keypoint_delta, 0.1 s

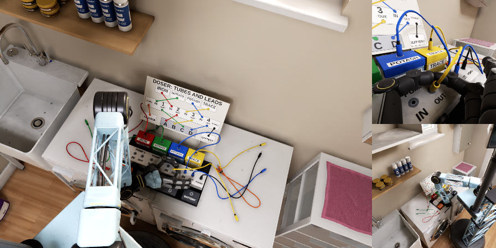R 26 1312 479, 90 8 42, 43 -4 -90, 0, tips 0 -11 156, 30 102 173, 0 6 158, -30 102 173. Base. Camera 1401, 4 88 48, 100 -5 0

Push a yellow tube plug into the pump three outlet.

R499506500501500500501500500t500511494i500496502m500483489r500496502 B500500500
